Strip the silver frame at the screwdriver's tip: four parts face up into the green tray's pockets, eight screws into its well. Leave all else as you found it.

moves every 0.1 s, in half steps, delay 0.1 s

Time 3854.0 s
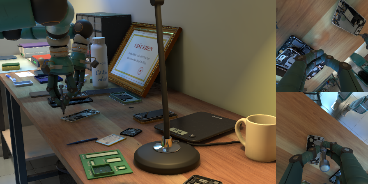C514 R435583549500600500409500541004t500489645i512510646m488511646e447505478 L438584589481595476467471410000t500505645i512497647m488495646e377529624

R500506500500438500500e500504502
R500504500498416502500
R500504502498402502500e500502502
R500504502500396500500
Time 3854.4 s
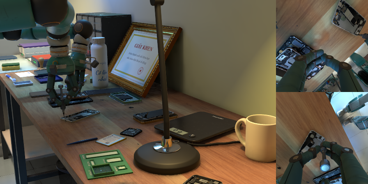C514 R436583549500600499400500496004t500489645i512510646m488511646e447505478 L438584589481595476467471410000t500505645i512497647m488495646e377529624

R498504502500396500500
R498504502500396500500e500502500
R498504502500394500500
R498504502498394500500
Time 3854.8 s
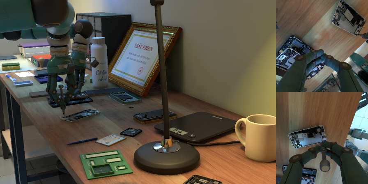C514 R435582550500600500438500422004t500489645i512510646m488511646e447506478 L438584589481595476467471410000t500505645i512497647m488495646e377529624

R498504502498402500500
R498504500500438500500
R500504498500476500500
R500504500
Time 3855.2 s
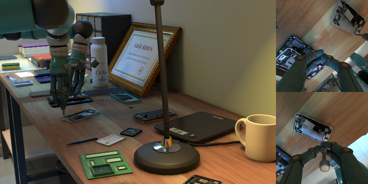C514 R435582550500600500479500402004t500489645i512510646m488511646e447507478 L438584589481595476467471410000t500505645i512497647m488495646e377529624

hold
hold
hold
hold
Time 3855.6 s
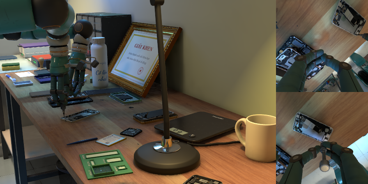C514 R435582550500600500480500402004t500489645i512510646m488511646e447507478 L438584589481595476467471410000t500505645i512497647m488495646e377529624

hold
hold
hold
hold
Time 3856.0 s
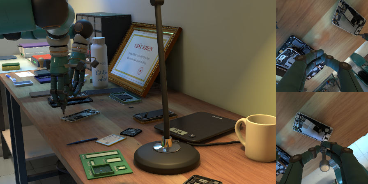C514 R435582550500600500480500402004t500489645i512510646m488511646e447507478 L438584589481595476467471410000t500505645i512497647m488495646e377529624

hold
hold
hold
hold
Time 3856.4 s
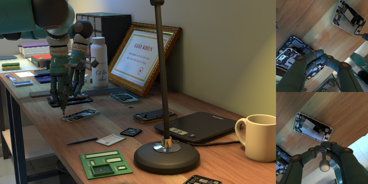C514 R435582550500600500480500402004t500489645i512510646m488511646e447507478 L438584589481595476467471410000t500505645i512497647m488495646e377529624

R500502500
R500500500
R500498500e500492498
R500496500e500492498
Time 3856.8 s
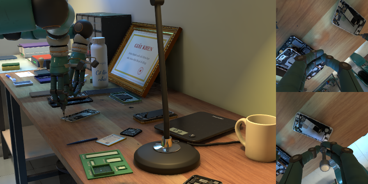C514 R435582550500600500480500402004t500489645i512510646m488511646e447507478 L438584589481595476467471410000t500505645i512497647m488495646e377529624

R500492500e500494498
R500490500e500494498
R500488500500506500500e500494498
R500492500500542500500e500494498
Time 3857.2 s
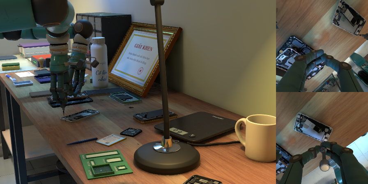C514 R435581550500600500479500402004t500489645i512510646m488511646e447506478 L438584589481595476467471410000t500505645i512497647m488495646e377529624

R502496500500580500500e500494498
R502500500500598500500
R502500498500602500500e500496498
R502500498500602500500
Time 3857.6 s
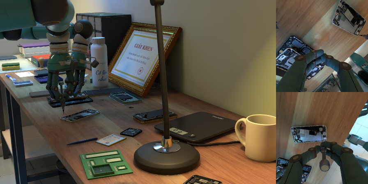C514 R435580550500600499423500436004t500489645i512510646m488511646e446504478 L438584589481595476467471410000t500505645i512497647m488495646e377529624

R502500498500602500500e499492496
R500500498500604500500
R500498498500604500500
R498500498500602500500e500494498
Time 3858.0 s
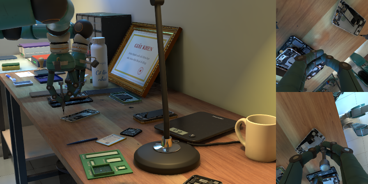C514 R436580549500600499400500506004t500489645i512510646m488511646e446504478 L438584589481595476467471410000t500505645i512497647m488495646e377529624

R498500498500602500500
R498500498502602500500e498492502
R500500498502602498500
R500500498500602500500
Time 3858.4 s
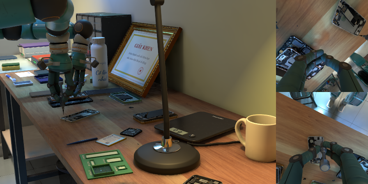C514 R435580549500600500431500573004t500489645i512510646m488511646e446502478 L438584589481595476467471410000t500505645i512497647m488495646e377529624

R498500498500604500500e498492502
R498500500500604500500
R496500501500596500500
R498502500500560500500
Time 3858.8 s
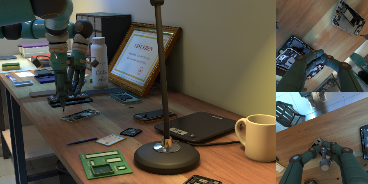C514 R435580549500600499499501600004t500489645i512510646m488511646e446501478 L438584589481595476467471410000t500505645i512497647m488495646e377529624

R500498500500522500500
hold
hold
R500500500500544500500e498490502
